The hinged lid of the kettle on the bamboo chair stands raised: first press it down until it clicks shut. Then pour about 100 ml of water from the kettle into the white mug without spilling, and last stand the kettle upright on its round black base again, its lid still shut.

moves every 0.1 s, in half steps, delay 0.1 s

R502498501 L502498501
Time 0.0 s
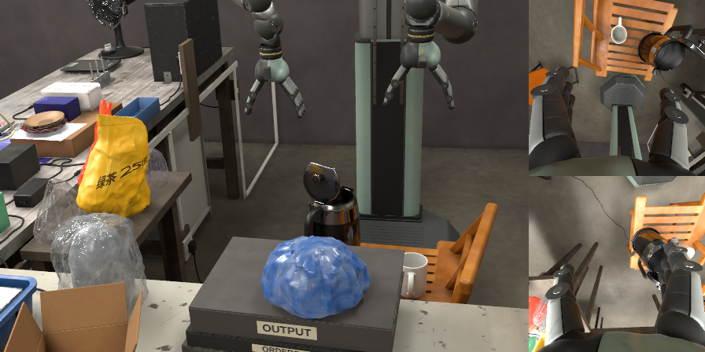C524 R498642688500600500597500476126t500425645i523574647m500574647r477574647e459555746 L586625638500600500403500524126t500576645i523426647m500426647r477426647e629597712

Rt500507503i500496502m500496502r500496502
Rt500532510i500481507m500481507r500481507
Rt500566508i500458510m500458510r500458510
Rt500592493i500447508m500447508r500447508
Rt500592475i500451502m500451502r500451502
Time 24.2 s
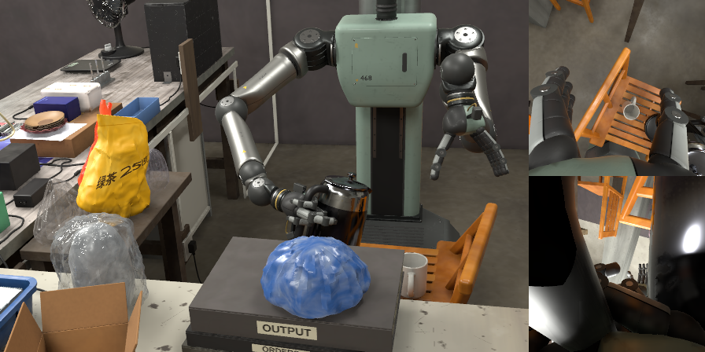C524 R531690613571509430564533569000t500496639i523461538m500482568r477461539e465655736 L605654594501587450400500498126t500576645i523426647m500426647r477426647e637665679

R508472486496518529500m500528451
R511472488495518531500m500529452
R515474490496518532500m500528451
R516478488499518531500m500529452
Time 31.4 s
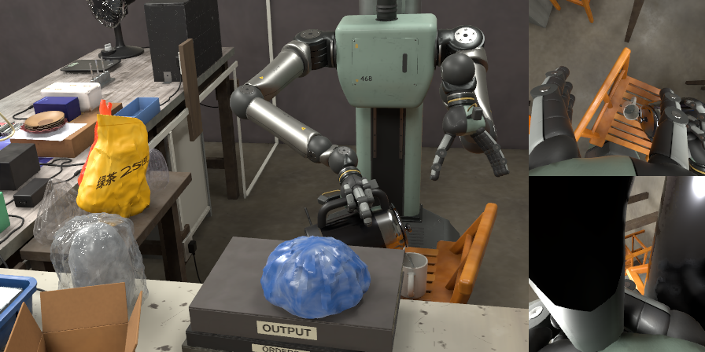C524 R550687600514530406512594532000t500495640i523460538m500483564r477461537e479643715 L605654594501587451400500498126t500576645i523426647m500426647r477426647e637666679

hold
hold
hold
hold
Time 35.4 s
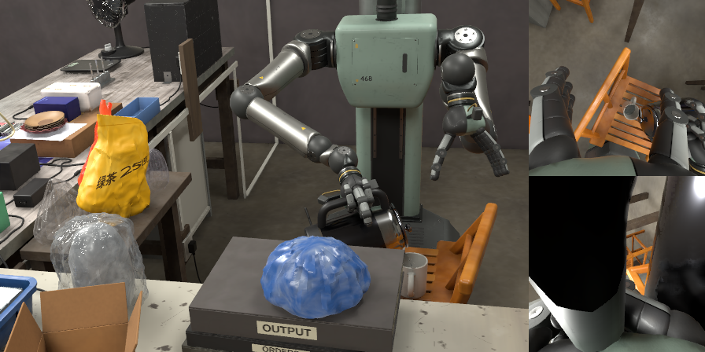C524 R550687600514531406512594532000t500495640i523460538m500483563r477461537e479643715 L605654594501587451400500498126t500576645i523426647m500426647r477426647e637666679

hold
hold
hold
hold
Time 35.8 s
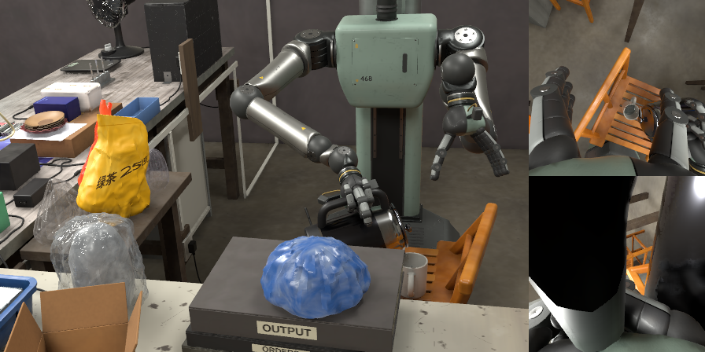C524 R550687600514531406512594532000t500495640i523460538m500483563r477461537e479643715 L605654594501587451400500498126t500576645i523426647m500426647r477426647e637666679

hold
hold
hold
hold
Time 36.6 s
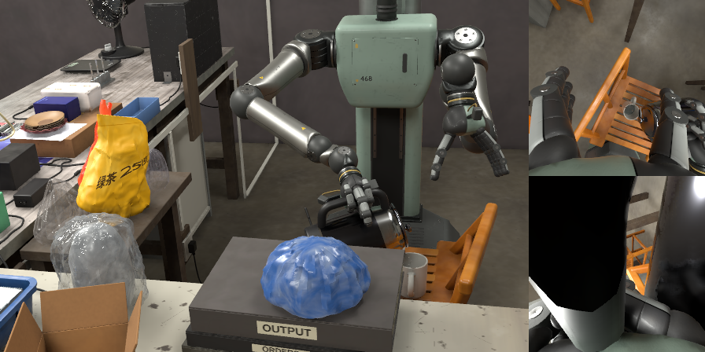C524 R548688600515530406517593533000t500494640i523460538m500482563r477461537e479643716 L605654594501587450400500498126t500576645i523426647m500426647r477426647e637666679

R462512500509500475500
R457500500510498473500
R451488498510498469500
R444478499511498467500
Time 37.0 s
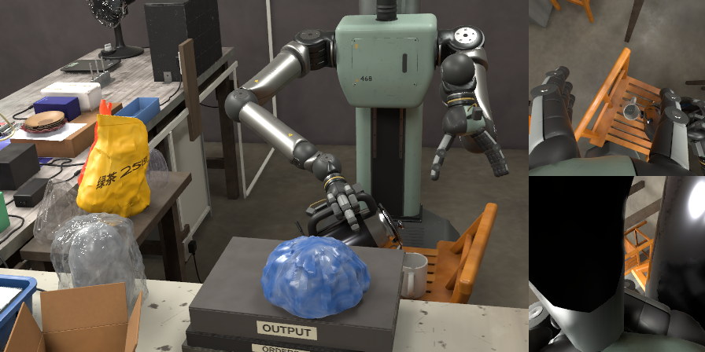C524 R539690599522529407536586535000t500494640i523461538m500483563r477461537e473647722 L605654594501587451400500498126t500576645i523426647m500426647r477426647e637666679

R454472509510496469500
R471470521510494469500
R483474527511490467500
R487480529513490468500
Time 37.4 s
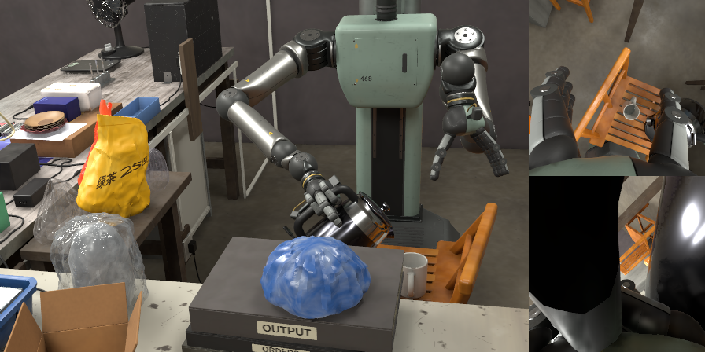C524 R532686602534524409555573540000t500494640i523461538m500483563r477461537e466648730 L605654594501587450400500498126t500576645i523426647m500426647r477426647e637666679

R488488527514488469500
R488494523514486469500
R489502521514486469500
R489504521513484471500e494500511
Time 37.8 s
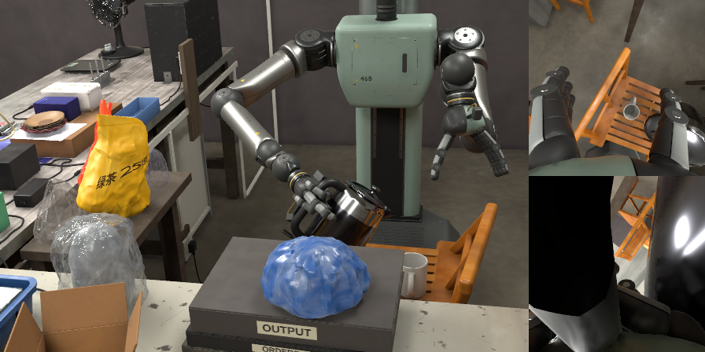C524 R529686608550519415567554551000t500494640i523461538m500483563r477461537e463651736 L605654594501587451400500498126t500576645i523426647m500426647r477426647e637666679

R492508523516484470500e496500507
R492508523516484470500
R496516525519484469500
R495514522519484469500
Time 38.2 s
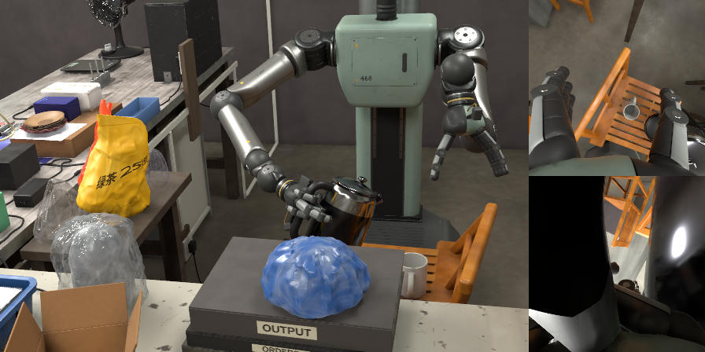C524 R527690613563512423570534563000t500494640i523461538m500482563r477460537e462654739 L605654594501587450400500498126t500576645i523426647m500426647r477426647e637666679

R499516522521482470500
R499518522520482472500
R503520524520482472500
R506524526521482473500
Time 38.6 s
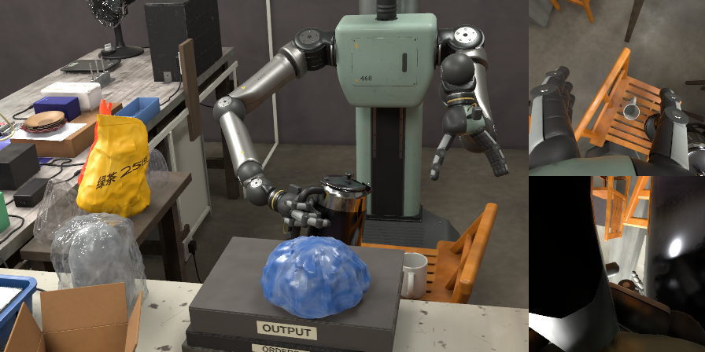C524 R527696618575504434565513575000t500494640i523461538m500482563r477460537e465659739 L605654594501587450400500498126t500576645i523426647m500426647r477426647e637666679

R506524523521484477500
R507522520519486481500
R507518517517488484500
R504510514516492488500
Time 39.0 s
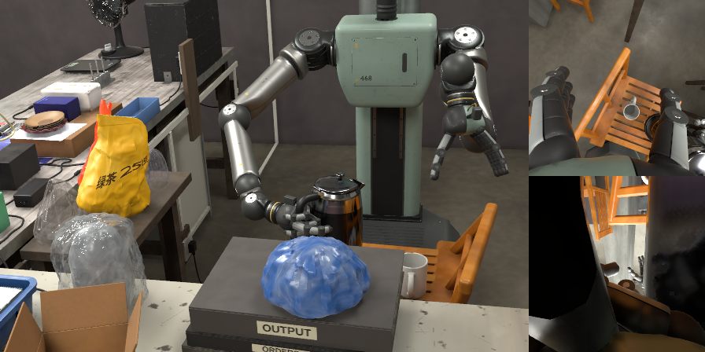C524 R528701622581500441559500581000t500494640i523461538m500482563r477460538e469664738 L605654594501587450400500498126t500576645i523426647m500426647r477426647e637666679

R502502508
R503498504510498499500
hold
hold
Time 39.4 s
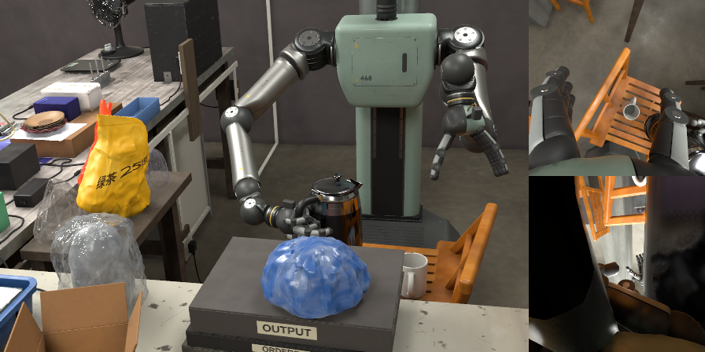C524 R528702622582499443557498582000t500494640i523461538m500482563r477460538e469665738 L605654594501587450400500498126t500576645i523426647m500426647r477426647e637666679

hold
R501502503510496499500
R499514502510494499500
R500518500509494500500
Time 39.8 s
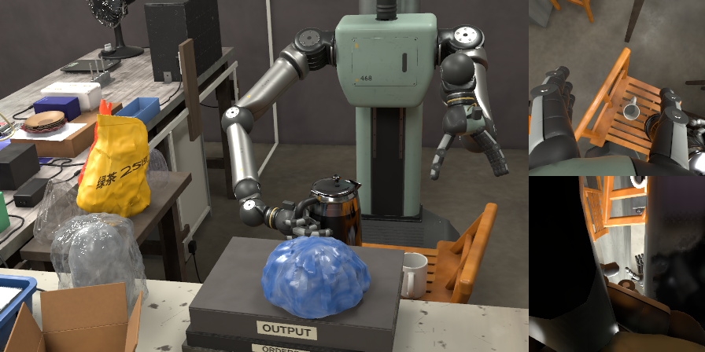C524 R528705623583499445555497583000t500494640i523461538m500482563r477460538e471666736 L605654594501587450400500498126t500576645i523426647m500426647r477426647e637666679

R500516500
R502512501
R503510504
R499504502507500499500
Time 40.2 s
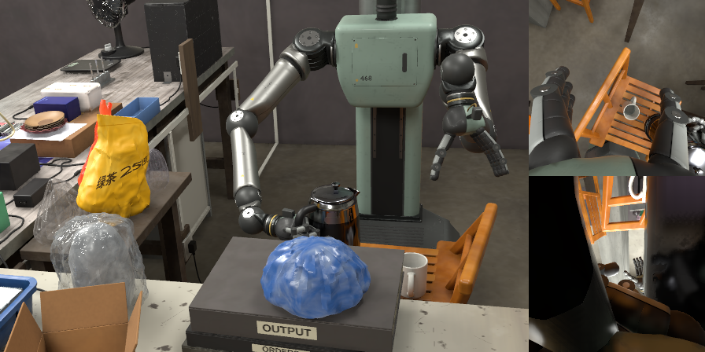C524 R528709623584499446554498584000t500494640i523461538m500482563r477460538e474667735 L605654594501587450400500498126t500576645i523426647m500426647r477426647e637666679

R502504501
R502502501505500498500
R501502503504500497500
hold
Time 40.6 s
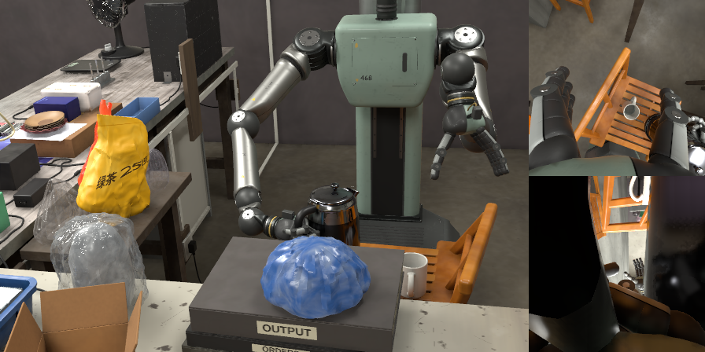C524 R528709622584500446554499584000t500494640i523461538m500482563r477460537e474667734 L605654594501587450400500498126t500576645i523426647m500426647r477426647e637666679

hold
R501502503502500496500
Rt500505499i500530484m500510459r500527482
Rt500514497i500512493m500498467r500509491
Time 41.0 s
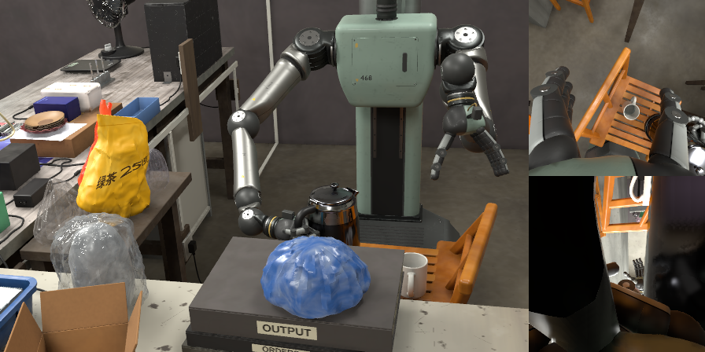C524 R528710622584500446554500584000t500494640i523460538m500482563r477460538e474667734 L605654594501587450400500498126t500576645i523426647m500426647r477426647e637666679

Rt500528497i500487531m500477496r500486532
R501502503503500495500t500542492i500507589m500471540r500509592
Rt500548486i500547610m500510585r500549611
Rt500543483i500560587m500520589r500553584
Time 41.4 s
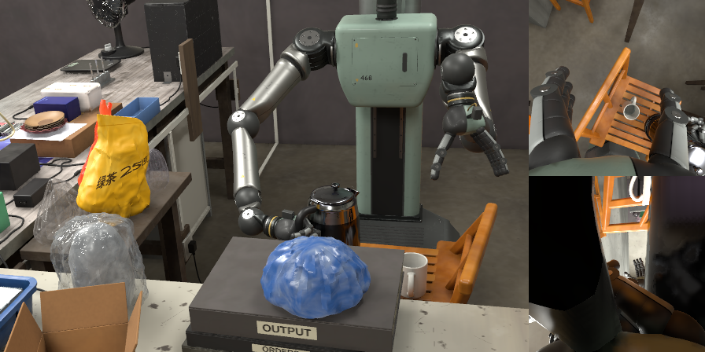C524 R527709622584500446554497584000t500499652i523470635m500486565r477471636e474667734 L605654594501587450400500498126t500576645i523426647m500426647r477426647e637666679

Rt500543478m500515588
Rt500541478m500519589r500517508
Rt500541478i500510503m500517588r500514504
Rt500526489m500520589r500512503
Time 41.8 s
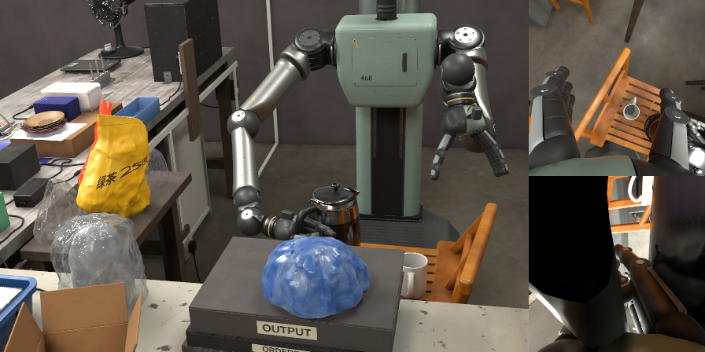C524 R527710622585501447553497585000t500494653i523507655m500487566r477503654e474667733 L605654594501587450400500498126t500576645i523426647m500426647r477426647e637666679

Rt500497500
Rt500485502
Rt500482502
Rt500480501
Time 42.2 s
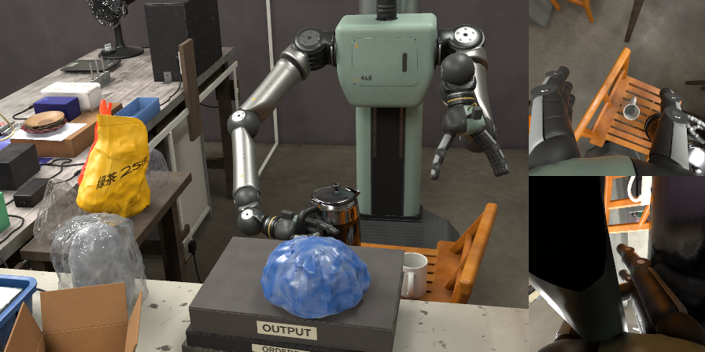C524 R527710622585500447553497585000t500476655i523508655m500484574r477509655e474667734 L605654594501587450400500498126t500576645i523426647m500426647r477426647e637666679

Rt500480499
Rt500480498
Rt500480496m500527567
Rt500478494
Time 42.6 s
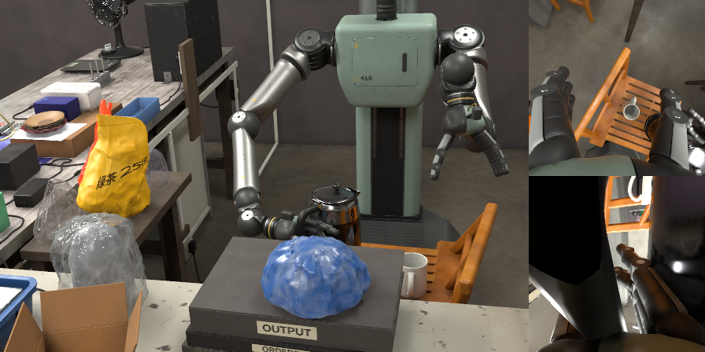C524 R527710622585499447553497584031t500450654i523509656m500499651r477509655e475668734 L605654594501587450400500498126t500576645i523426647m500426647r477426647e637666679

Rt500479494
Rt500480492i500502500m500499500
Rt500485494m500496499
Rt500491496i500501500m500501500
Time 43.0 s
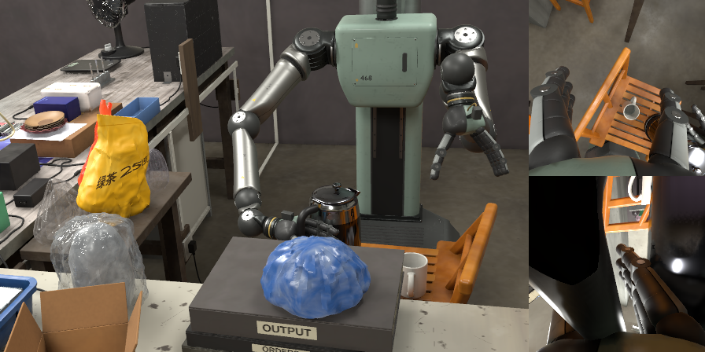C524 R527710622584499447553497584059t500428647i523507655m500505654r477509655e475668734 L605654594501587450400500498126t500576645i523426647m500426647r477426647e637666679

R501500503t500496498
R492498507499506502500m500503501
R480498512498512504500
R473496517498514504500t500499499
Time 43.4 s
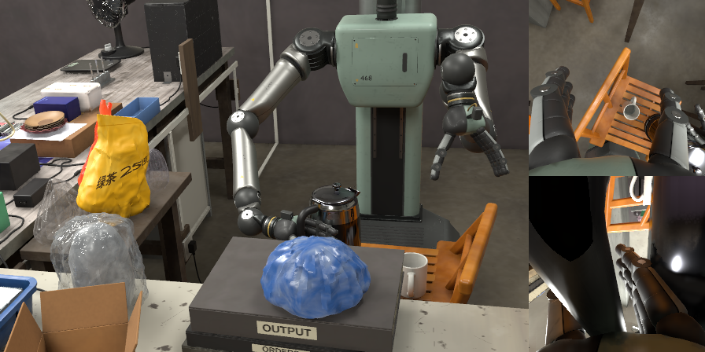C524 R524710624581500442558499581065t500424645i523508655m500507655r477509655e472668737 L605654594501587450400500498126t500576645i523426647m500426647r477426647e637666679

R473496517496516503500t500498499
R473498520497520501500
R474498522500522500500
R477498526500522500500
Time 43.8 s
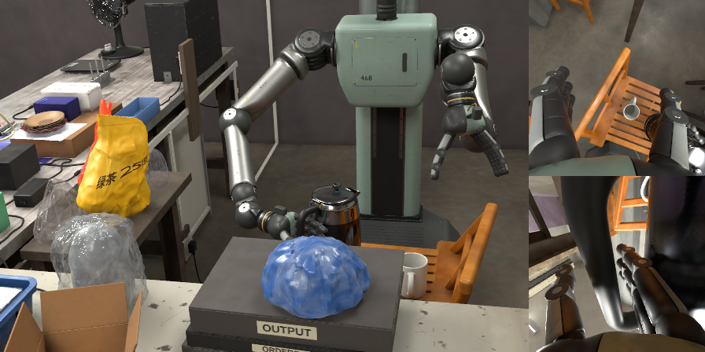C524 R518710628572500430570500572067t500422644i523509655m500507655r477509655e466668747 L605654594501587450400500498126t500576645i523426647m500426647r477426647e637666679

R479498530499524502500
R479498539500526500500
R474498552498528499500
R466498572498526499500e472488573
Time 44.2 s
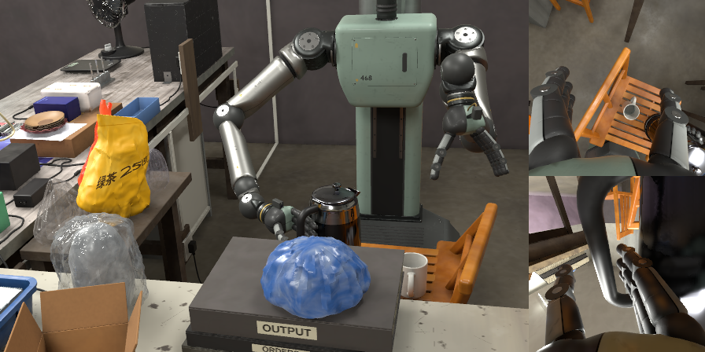C524 R513710635558500419581500558067t500422644i523509655m500507655r477509655e460668760 L605654594501587450400500498126t500576645i523426647m500426647r477426647e637666679

R460496587500524500500
R461482588500524500500
R470470581498524499500
R478466566498520499500
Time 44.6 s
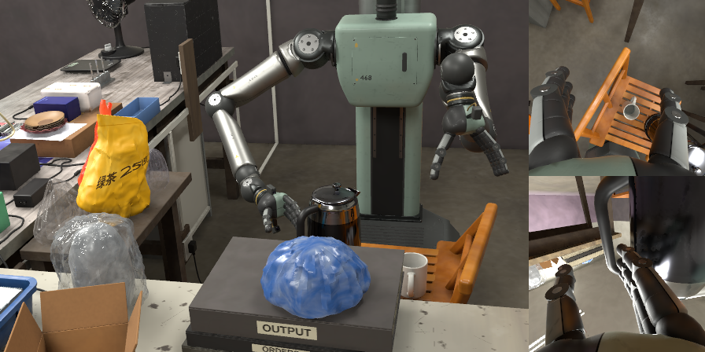C524 R504706656540501409591500540067t500422644i523509655m500507655r477509655e453661778 L605654594501587450400500498126t500576645i523426647m500426647r477426647e637665679

R486472543498512499500
R494482520
R499494506500502500500
hold
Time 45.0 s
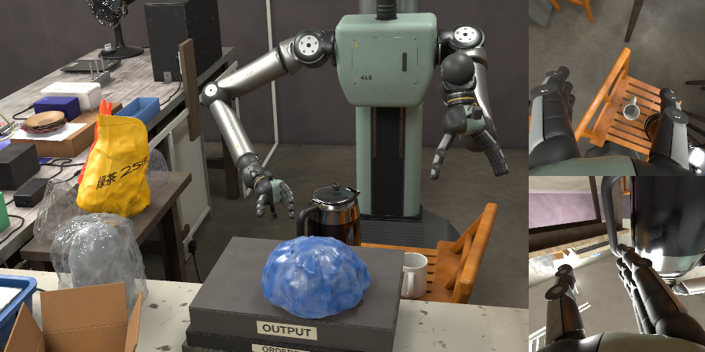C524 R502703659537500407593500537067t500422644i523509655m500507655r477509655e451657783 L605654594501587450400500498126t500576645i523426647m500426647r477426647e637665679

hold
hold
hold
hold
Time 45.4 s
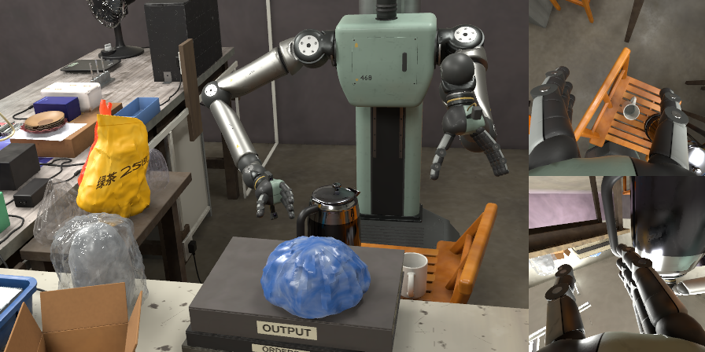C524 R502703659537500407593500537067t500422644i523509655m500507655r477509655e451657783 L605654594501587450400500498126t500576645i523426647m500426647r477426647e637665679

hold
hold
hold
hold
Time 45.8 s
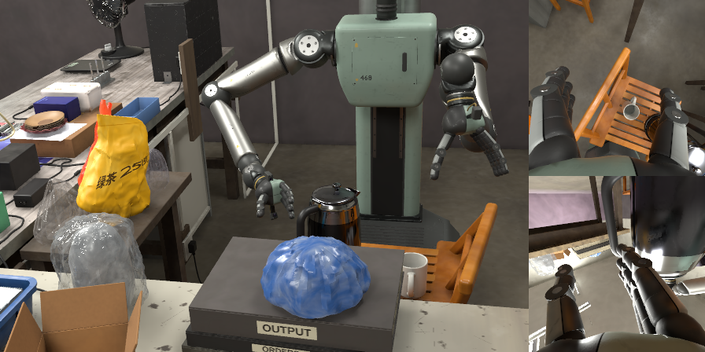C524 R502703659537500407593500537067t500422644i523509655m500507655r477509655e451657783 L605654594501587450400500498126t500576645i523426647m500426647r477426647e637665679

hold
hold
hold
hold
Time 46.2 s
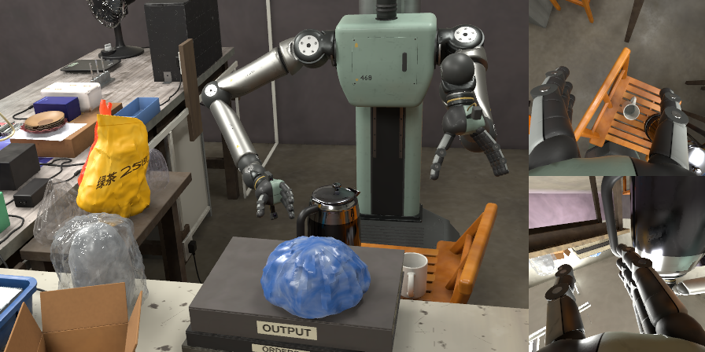C524 R502703659537500407593500537067t500422644i523509655m500507655r477509655e451657783 L605654594501587450400500498126t500576645i523426647m500426647r477426647e637665679

hold
hold
hold
hold
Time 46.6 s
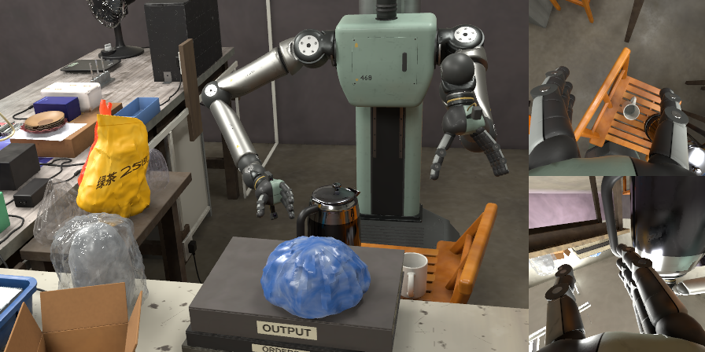C524 R502703659537500407593500537067t500422644i523509655m500507655r477509655e451657783 L605654594501587450400500498126t500576645i523426647m500426647r477426647e637665679

done
